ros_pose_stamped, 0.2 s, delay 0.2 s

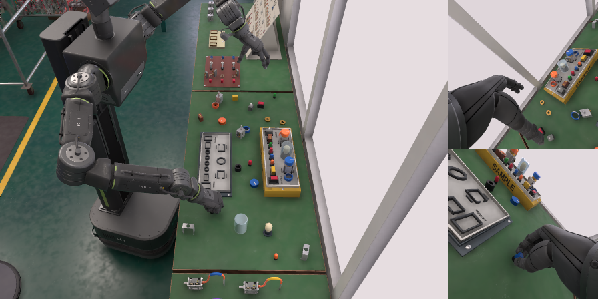R 544 -339 25, 0 -1 -100, 90 43 0, 6, tips 13 29 105, 20 48 105, 6 47 106, -9 34 55, -18 32 50. L 553 133 295, 0 0 -100, -100 0 0, 81, tips 13 11 103, 20 -89 104, 5 -90 105, -8 -34 55, -18 -32 51. Base. Camera 780 -1011 1090, -19 65 -74, 96 28 1
right_pose: {position: {x: 0.5445, y: -0.3395, z: 0.0248}, orientation: {x: 0.532, y: 0.847, z: -0.002, w: 0.002}}
right_gripper: {position: 0.0060}
right_thumb: {thumb_x: 0.0129, thumb_y: 0.0291, thumb_z: 0.1047}
right_index: {index_x: 0.0197, index_y: 0.0481, index_z: 0.1055}
right_middle: {middle_x: 0.0057, middle_y: 0.0474, middle_z: 0.1061}
right_ring: {ring_x: -0.0086, ring_y: 0.0337, ring_z: 0.0549}
right_little: {little_x: -0.0179, little_y: 0.0324, little_z: 0.0497}
left_pose: {position: {x: 0.5527, y: 0.1335, z: 0.2952}, orientation: {x: 0.708, y: -0.707, z: -0.001, w: 0.000}}
left_gripper: {position: 0.0806}
left_thumb: {thumb_x: 0.0127, thumb_y: 0.0106, thumb_z: 0.1032}
left_index: {index_x: 0.0197, index_y: -0.0890, index_z: 0.1043}
left_middle: {middle_x: 0.0054, middle_y: -0.0895, middle_z: 0.1052}
left_ring: {ring_x: -0.0083, ring_y: -0.0338, ring_z: 0.0555}
left_little: {little_x: -0.0176, little_y: -0.0325, little_z: 0.0506}
base: {forward: 0.0000, left: 0.0000, turn_left: 0.000}

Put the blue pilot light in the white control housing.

right_pose: {position: {x: 0.5443, y: -0.3397, z: 0.0407}, orientation: {x: 0.532, y: 0.847, z: -0.002, w: 0.002}}
right_gripper: {position: 0.0000}
right_thumb: {thumb_x: 0.0138, thumb_y: 0.0409, thumb_z: 0.1009}
right_index: {index_x: 0.0189, index_y: 0.0445, index_z: 0.1039}
right_middle: {middle_x: 0.0050, middle_y: 0.0419, middle_z: 0.1036}
right_ring: {ring_x: -0.0086, ring_y: 0.0336, ring_z: 0.0510}
right_little: {little_x: -0.0165, little_y: 0.0325, little_z: 0.0463}
left_pose: {position: {x: 0.5526, y: 0.1335, z: 0.2951}, orientation: {x: 0.708, y: -0.707, z: -0.001, w: 0.000}}
left_thumb: {thumb_x: 0.0126, thumb_y: 0.0103, thumb_z: 0.1033}
left_index: {index_x: 0.0192, index_y: -0.0891, index_z: 0.1042}
left_middle: {middle_x: 0.0055, middle_y: -0.0896, middle_z: 0.1052}
left_ring: {ring_x: -0.0084, ring_y: -0.0338, ring_z: 0.0552}
left_little: {little_x: -0.0171, little_y: -0.0325, little_z: 0.0512}
